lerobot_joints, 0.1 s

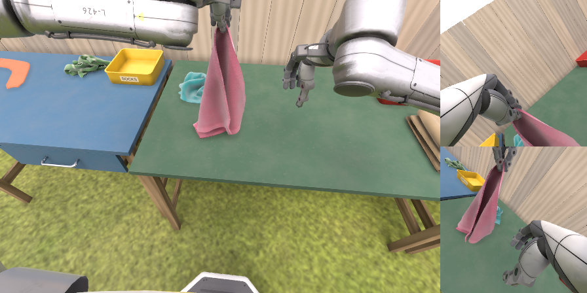R joints 64 56 -48 134 56 -94 71, 581 -136 303, 0 0 -100, 98 20 0, 56, tips 13 15 134, 25 87 135, 7 87 135, -11 87 132. L joints 92 56 -78 120 36 -70 87, 699 55 412, 43 -9 -90, -88 18 -44, 0, tips 17 -41 135, 25 -54 136, 9 -55 137, -11 -51 132. Torso joints 737. Base. Head 6 52. Camera 132 7 629, 62 6 -79, 10 -100 0
{"right_j1.pos": 63.8, "right_j2.pos": 55.8, "right_j3.pos": -48.1, "right_j4.pos": 134.1, "right_j5.pos": 55.9, "right_j6.pos": -93.9, "right_j7.pos": 71.2, "right_grip.pos": 54, "right_thumb_x.pos": 12.7, "right_thumb_y.pos": 14.9, "right_thumb_z.pos": 133.7, "right_index_x.pos": 24.7, "right_index_y.pos": 87.1, "right_index_z.pos": 135.4, "right_middle_x.pos": 6.9, "right_middle_y.pos": 86.7, "right_middle_z.pos": 134.8, "right_ring_x.pos": -11.3, "right_ring_y.pos": 87.2, "right_ring_z.pos": 131.5, "left_j1.pos": 91.5, "left_j2.pos": 55.8, "left_j3.pos": -78.1, "left_j4.pos": 120.1, "left_j5.pos": 36.0, "left_j6.pos": -69.9, "left_j7.pos": 87.3, "left_grip.pos": 0, "left_thumb_x.pos": 16.9, "left_thumb_y.pos": -41.0, "left_thumb_z.pos": 135.3, "left_index_x.pos": 24.9, "left_index_y.pos": -54.2, "left_index_z.pos": 135.7, "left_middle_x.pos": 9.1, "left_middle_y.pos": -54.7, "left_middle_z.pos": 137.0, "left_ring_x.pos": -11.5, "left_ring_y.pos": -50.9, "left_ring_z.pos": 131.7, "t1.pos": 737.5, "forward.pos": 0.0, "left.pos": 0.0, "turn_left.pos": 0.0, "pan.pos": 5.7, "tilt.pos": 51.5}

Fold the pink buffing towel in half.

{"right_j1.pos": 63.8, "right_j2.pos": 55.8, "right_j3.pos": -48.1, "right_j4.pos": 134.1, "right_j5.pos": 55.9, "right_j6.pos": -93.9, "right_j7.pos": 71.2, "right_grip.pos": 54, "right_thumb_x.pos": 12.5, "right_thumb_y.pos": 15.0, "right_thumb_z.pos": 133.7, "right_index_x.pos": 24.6, "right_index_y.pos": 87.3, "right_index_z.pos": 135.4, "right_middle_x.pos": 6.9, "right_middle_y.pos": 86.7, "right_middle_z.pos": 134.8, "right_ring_x.pos": -11.3, "right_ring_y.pos": 87.0, "right_ring_z.pos": 131.5, "left_j1.pos": 91.6, "left_j2.pos": 55.8, "left_j3.pos": -78.1, "left_j4.pos": 120.1, "left_j5.pos": 36.1, "left_j6.pos": -69.9, "left_j7.pos": 87.2, "left_grip.pos": 0, "left_thumb_x.pos": 21.8, "left_thumb_y.pos": -77.0, "left_thumb_z.pos": 118.3, "left_index_x.pos": 20.5, "left_index_y.pos": -35.2, "left_index_z.pos": 127.0, "left_middle_x.pos": 5.6, "left_middle_y.pos": -41.6, "left_middle_z.pos": 130.1, "left_ring_x.pos": -11.5, "left_ring_y.pos": -50.9, "left_ring_z.pos": 131.7, "t1.pos": 737.5, "forward.pos": -0.1, "left.pos": 0.0, "turn_left.pos": 0.0, "pan.pos": 5.7, "tilt.pos": 51.5}
